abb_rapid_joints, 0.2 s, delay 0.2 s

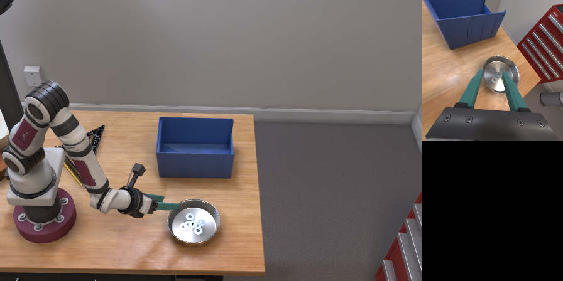R joints 31 24 140 80 50 -8, 357 -23 124, 56 45 -69, 76 -60 23, 45. Camera 441 -859 1316, 2 67 -74, 100 0 3
MoveAbsJ [31.2,23.9,139.6,80.2,50.0,-8.2], vmax, fine, tool0;
g_MoveTo 45.0;

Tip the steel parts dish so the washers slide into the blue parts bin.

MoveAbsJ [31.2,31.8,141.9,90.4,51.5,-27.4], vmax, fine, tool0;
